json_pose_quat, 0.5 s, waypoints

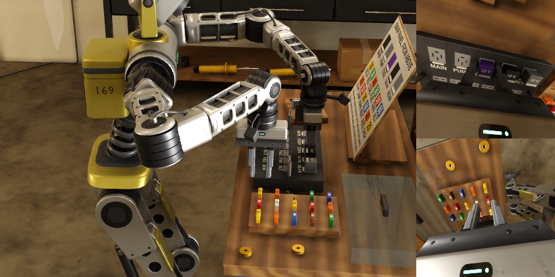R 304 -328 148, 0 0 -100, -99 13 0, 26. L 470 -27 54, 0 0 -100, -13 -99 0, 39. Base. Camera 160 -1653 913, 2 89 -46, 100 -2 0
{"right": {"position": [0.304, -0.328, 0.148], "rotation": [0.000, -0.660, 0.751, -0.002], "gripper": 0.026}, "left": {"position": [0.470, -0.027, 0.054], "rotation": [0.000, -0.998, 0.067, 0.001], "gripper": 0.039}, "base": [0.000, 0.000, 0.000]}

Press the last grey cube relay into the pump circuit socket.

{"right": {"position": [0.303, -0.328, 0.148]}, "left": {"position": [0.469, -0.024, 0.080], "rotation": [0.000, -0.998, 0.057, 0.001]}}
